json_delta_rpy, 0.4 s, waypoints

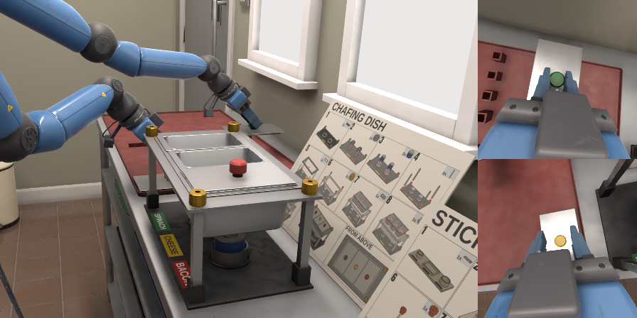R 543 170 84, 68 0 -73, 1 -100 0, 50. L 839 340 111, 68 1 -73, 2 -100 0, 29. Base. Camera 270 -1021 490, 34 88 -32, 94 -35 4

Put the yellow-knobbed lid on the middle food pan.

{"right": {"position": {"x": -0.2, "y": -2.1, "z": -49.6}, "rotation": {"roll": 0.1, "pitch": 0.0, "yaw": -0.4}}, "left": {"position": {"x": 0.3, "y": 0.2, "z": 0.4}, "grip": 0.20}, "base": {"forward": 0.0, "left": 0.1, "turn_left": 0.0}}
